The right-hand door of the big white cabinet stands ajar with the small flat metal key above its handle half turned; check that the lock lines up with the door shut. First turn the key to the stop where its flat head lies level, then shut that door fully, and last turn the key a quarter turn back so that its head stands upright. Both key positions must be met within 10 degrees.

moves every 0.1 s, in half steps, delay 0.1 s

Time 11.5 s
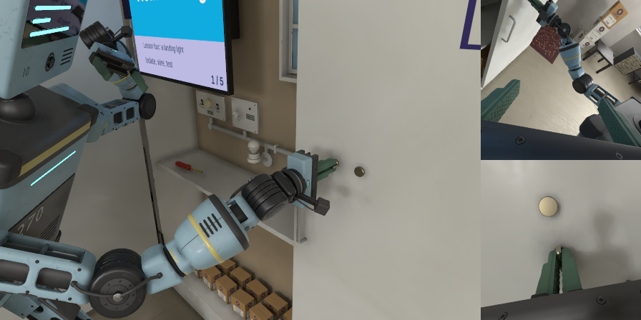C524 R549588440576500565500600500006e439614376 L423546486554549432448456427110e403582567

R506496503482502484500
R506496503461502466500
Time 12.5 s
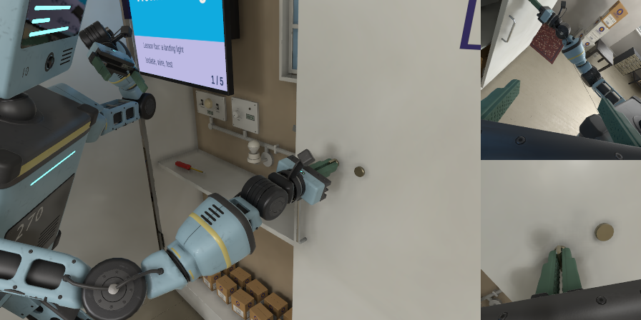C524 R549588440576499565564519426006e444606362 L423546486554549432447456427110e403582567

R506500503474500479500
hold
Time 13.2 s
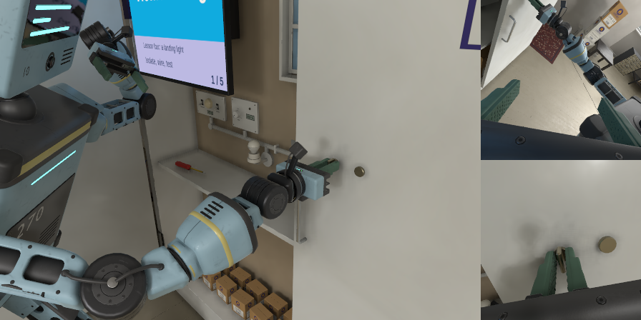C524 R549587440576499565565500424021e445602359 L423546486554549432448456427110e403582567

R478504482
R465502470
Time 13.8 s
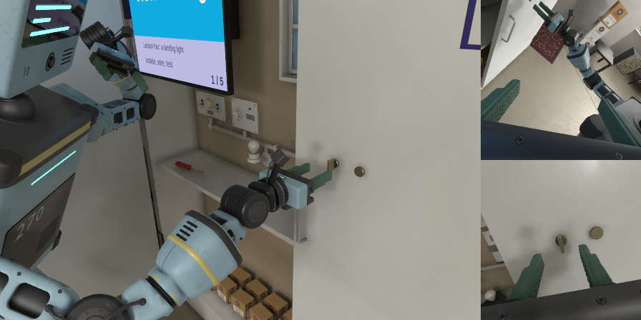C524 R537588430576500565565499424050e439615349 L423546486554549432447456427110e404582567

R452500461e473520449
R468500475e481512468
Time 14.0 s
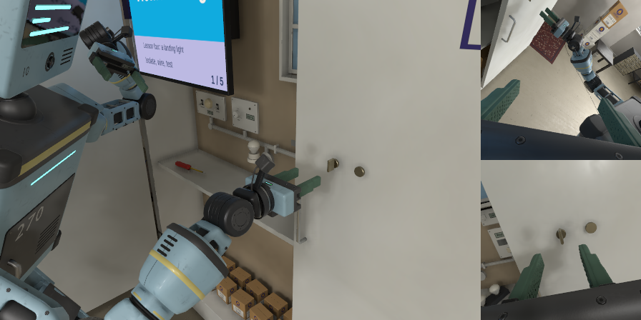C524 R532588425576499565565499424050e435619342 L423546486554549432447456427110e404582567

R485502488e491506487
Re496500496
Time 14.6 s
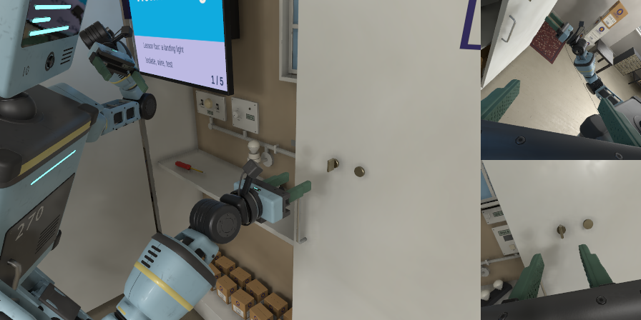C524 R526588420576499565565499424050e432621338 L423546486554549432448456427110e404582567

hold
hold
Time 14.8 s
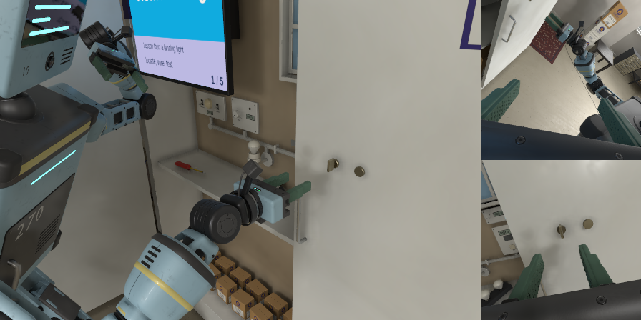C524 R526588420576499565565499424050e432621338 L423546486554549432448456427110e404582567

hold
hold
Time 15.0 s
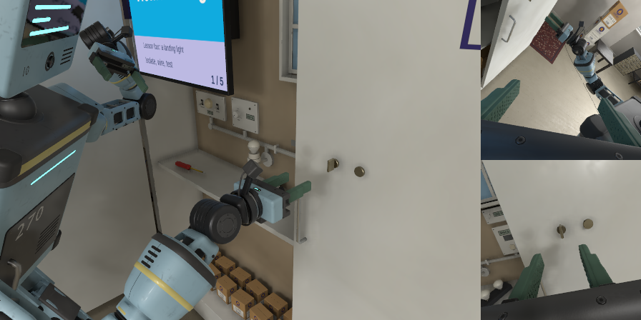C524 R526588420576500565565499424050e432621338 L423546486554549432448456427110e404582567

hold
hold
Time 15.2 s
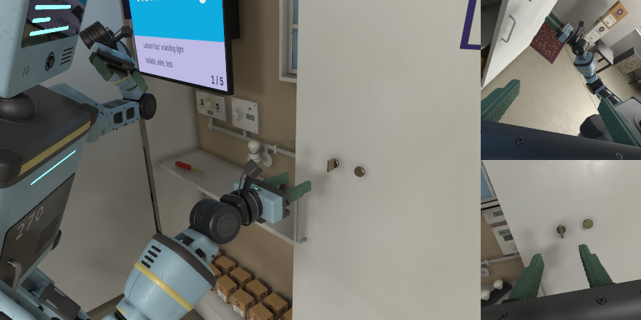C524 R526588420576500565565499424050e432621338 L423546486554549432448456427110e404582567

done
